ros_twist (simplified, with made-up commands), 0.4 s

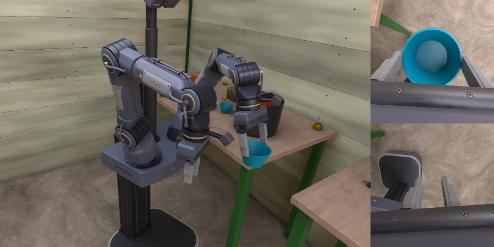R 441 -343 246, 0 0 -100, 18 -98 0, 30. L 537 -138 282, 34 -6 -94, -18 -98 0, 95. Base. Camera 739 -825 681, -51 74 -44, 81 59 6

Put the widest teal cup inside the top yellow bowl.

right_twist: {linear: {x: 0.000, y: -0.001, z: 0.000}, angular: {x: 0.00, y: 0.00, z: 0.00}}
right_gripper: {position: 0.030}
left_twist: {linear: {x: 0.000, y: -0.001, z: 0.000}, angular: {x: 0.00, y: 0.00, z: 0.00}}
left_gripper: {position: 0.092}
cmd_vel: {linear: {x: 0.001, y: 0.004}, angular: {z: 0.358}}
